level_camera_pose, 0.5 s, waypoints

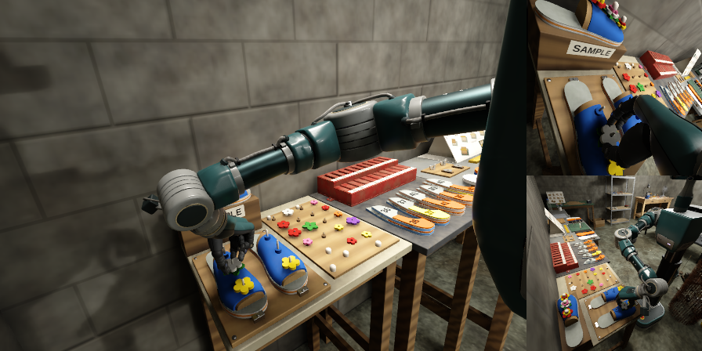R -102 331 432, 1 100 0, 40 0 92, 29, tips 15 25 124, 24 68 125, 6 69 125, -10 42 56, -22 41 51. Base. Camera 419, -3 32 95, 99 10 0
R474583358501600500540500592029t500500500i500500500m500500500r500500500l500500500 B500500500

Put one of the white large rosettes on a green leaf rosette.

R474582358501600500540500592031t500499500i500501500m500501500r500499500
